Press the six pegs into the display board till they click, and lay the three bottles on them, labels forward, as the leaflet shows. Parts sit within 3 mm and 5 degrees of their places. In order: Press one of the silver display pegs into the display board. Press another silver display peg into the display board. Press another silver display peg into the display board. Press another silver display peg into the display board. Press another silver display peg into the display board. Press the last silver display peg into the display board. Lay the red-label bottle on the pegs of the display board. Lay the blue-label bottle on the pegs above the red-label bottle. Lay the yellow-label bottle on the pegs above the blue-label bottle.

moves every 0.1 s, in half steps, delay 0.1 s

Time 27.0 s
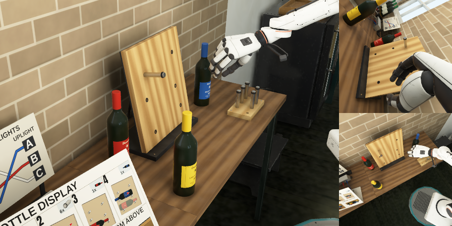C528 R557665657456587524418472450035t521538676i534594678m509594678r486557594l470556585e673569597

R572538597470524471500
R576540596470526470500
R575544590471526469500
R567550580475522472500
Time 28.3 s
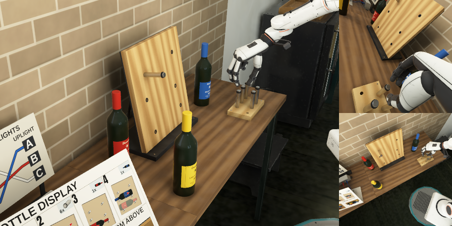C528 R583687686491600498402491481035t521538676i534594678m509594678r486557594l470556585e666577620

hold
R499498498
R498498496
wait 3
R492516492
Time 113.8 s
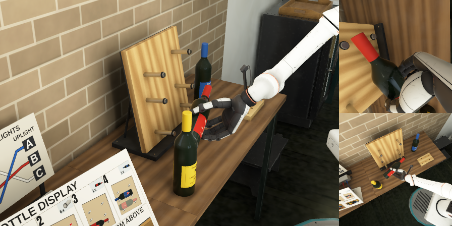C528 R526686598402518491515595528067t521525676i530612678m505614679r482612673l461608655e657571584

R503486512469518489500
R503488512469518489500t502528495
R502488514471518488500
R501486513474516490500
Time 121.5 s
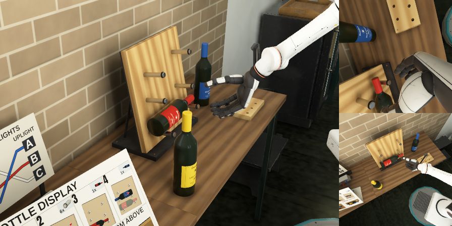C528 R547683644404527505526586544104t521504676i530629678m505629678r482630673l461632653e669568590

R543522590557496495500
R544518592559500494500
R538510584556504493500
R533506577555506492500
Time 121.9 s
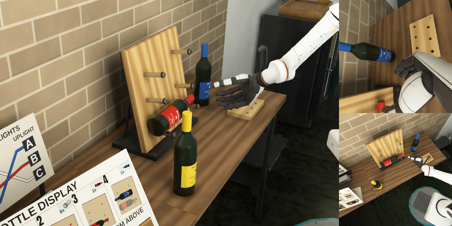C528 R555686663405527513527558577104t521504676i530629678m505629678r482630673l461632653e663570595

R529502572555512487500
R525498568555516485500
R520494561552520484500
R514494557546522485500
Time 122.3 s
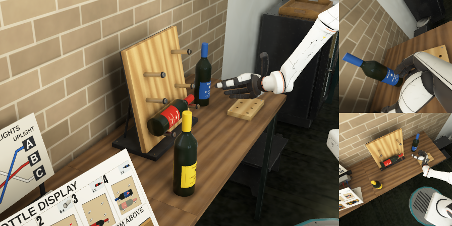C528 R560685677409529531538525589104t521504676i530629678m505629678r482630673l461632653e653575601

R498498551538520488500
R484502544531516491500
R475506533517510495500
R473508523508506499500
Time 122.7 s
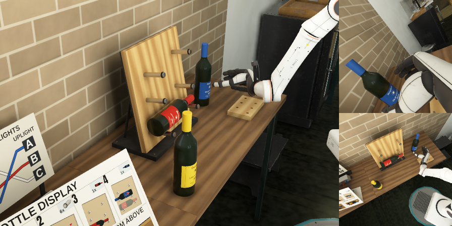C528 R557686688416528546548501587104t521504676i530629678m505629678r482630673l461632653e642582605

R481504512
R492502506
hold
hold
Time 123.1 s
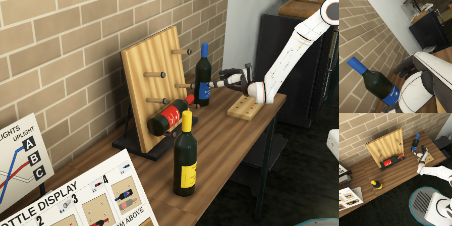C528 R555687690416528547549500587104t521504676i530629678m505629678r482630673l461632653e639584607

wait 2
R488506514
R478512529
R470514537
R466514537t500504500i500498500m500497500r500497500l500499500
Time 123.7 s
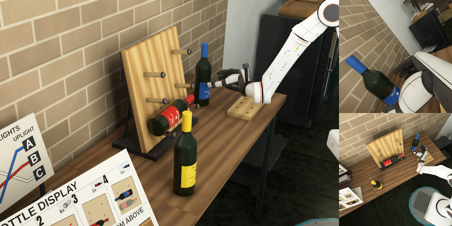C528 R552689694416528547549500587104t521504676i530629678m505629678r482630673l461632653e636588610

R462514534t500509500i500492500m500492500r500492500l500494502
R463514531t500513500i500488500m500488500r500488500l500490502
R467510525t500512500i500489500m500488500r500488500l500486501
R473508518t500511500i500488500m500488500r500488500l500488500
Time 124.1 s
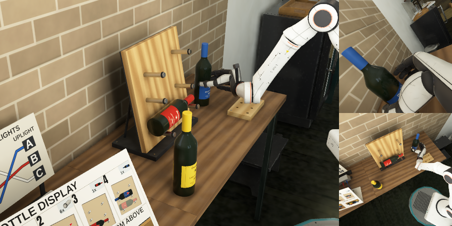C528 R543692702416527547549500587085t521514677i530620678m505620678r482620673l461623655e631594614

R486502508t500510500i500488500m500488500r500488500l500490500
R496498502t500499500i500501500m500501500r500496500l500497500
Rt500506500i500500499m500501500r500499500
Rt501519498i500495499m500499499
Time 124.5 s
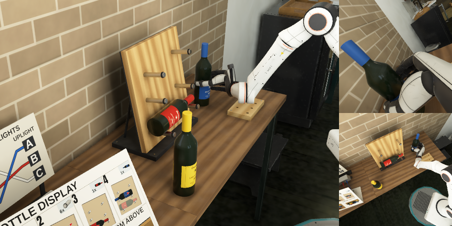C528 R541693704416528547549500587073t521518677i530612678m505612678r482610673l461612655e630596615

Rt502531495i499486498m500493498r501496499
hold
Rt502531494i499483498m501489498l500497500
Rt502531494l500495500
Ri500483498
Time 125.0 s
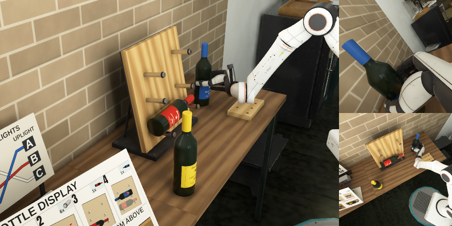C528 R540693703416528547549500587068t521522676i530611678m506612677r482611672l461611655e630596615

hold
hold
R503476501
R504454498
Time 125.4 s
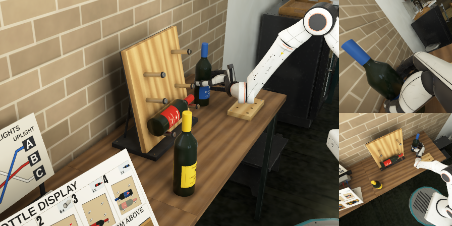C528 R540693703417528547549500587068t520522677i530610678m506612678r482611672l461608655e630595614

R503430492504500498500
R504422485508498494500t507532494m500489498
R509438475513498490500
R514460466517496488500
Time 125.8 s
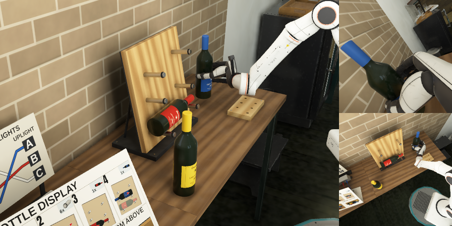C528 R542680701418529548549493587068t519522676i530610678m505612678r482612673l461608655e636588610

R515482454522494484500
R517490447524494481500
R517494443525494478500
R518494440527492477500
